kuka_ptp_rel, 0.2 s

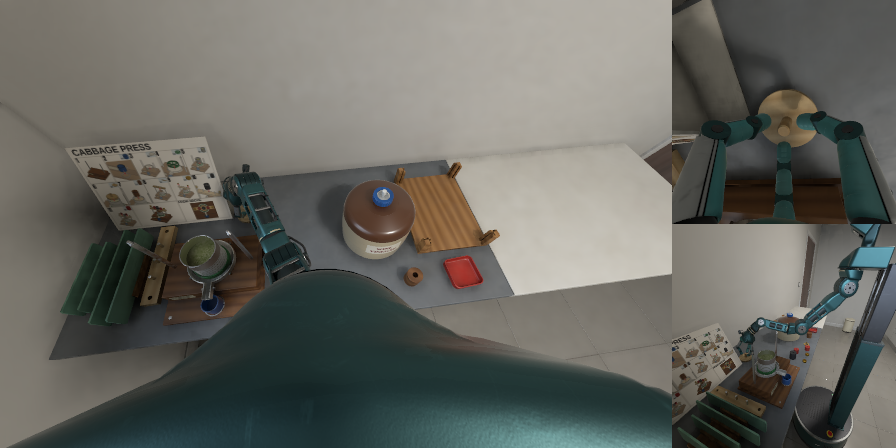R joints -23 35 66 23 -54 151, 607 277 49, 14 15 -98, -67 -71 -20, 36, tips 0 -26 152, 23 13 152, -23 13 152. Torso joints 671. Base. Camera 96 -7 749, 49 -6 -87, -11 -99 0

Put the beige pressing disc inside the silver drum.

PTP_REL {A1 -0.03, A2 -0.07, A3 -1.36, A4 0.40, A5 1.31, A6 -0.68}
GRIP(36.5)
